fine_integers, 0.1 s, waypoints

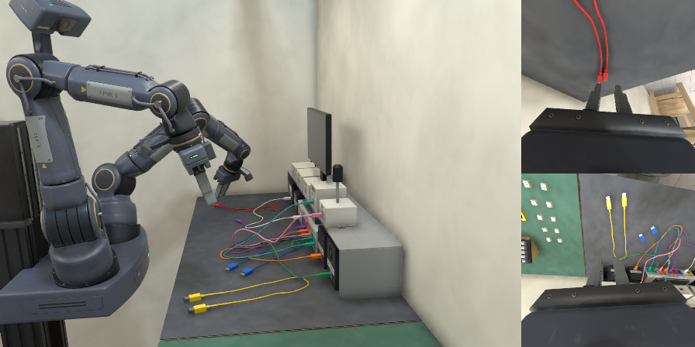R 397 -307 274, 30 6 -95, -21 98 0, 20. L 397 497 66, -38 32 -86, -65 -76 0, 24. Base. Camera 448 -1214 521, 7 97 -22, 100 -8 -4
39731,-30729,27367,-2973,28162,477,1985,39713,49708,6622,-26957,9959,7274,2387,0,0,0

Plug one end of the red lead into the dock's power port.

39731,-30766,27354,-2965,28105,499,1985,39127,51735,5327,-26948,9904,7248,2387,-3,1,2
